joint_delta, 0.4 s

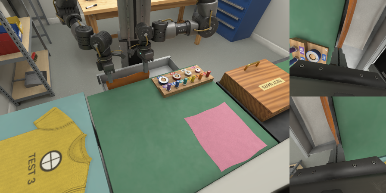R joints -23 14 -19 118 -38 -84 -43, 231 -181 847, 12 2 -99, 96 24 12, 2. L joints 11 14 -91 108 4 -96 11, 182 19 847, 18 5 -98, -95 -24 -19, 2. Torso joints 945. Base. Camera 833 -127 1406, -63 14 -76, 19 98 2

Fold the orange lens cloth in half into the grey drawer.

R505514487492505515513501 L500499496490500508504501 B500500500
